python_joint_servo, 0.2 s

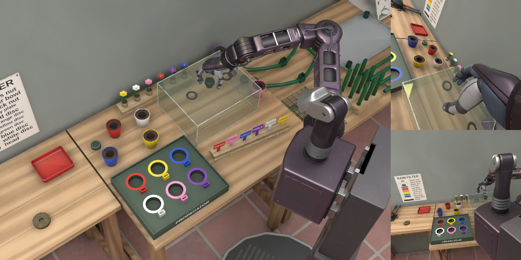R joints 128 68 -124 119 -101 55 -129, 482 -235 225, -1 11 -99, 100 9 0, 50, tips 13 8 104, 20 71 105, 5 71 105, -8 34 56, -18 32 50. Torso joints 612. Base. Camera -11 826 1511, 27 -54 -80, -87 -49 3
arm.servo_j([2.236, 1.193, -2.160, 2.073, -1.760, 0.968, -2.251])
arm.gripper.move(0.050)
arm.move_thumb(0.013, 0.008, 0.104)
arm.move_index(0.020, 0.071, 0.105)
arm.move_middle(0.005, 0.071, 0.105)
arm.move_ring(-0.008, 0.034, 0.056)
arm.move_little(-0.018, 0.032, 0.050)
torso.move(0.612)
base.move(0.000, 0.000, 0.000)

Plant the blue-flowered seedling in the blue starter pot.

arm.servo_j([2.174, 1.250, -2.156, 1.870, -1.639, 0.894, -2.560])
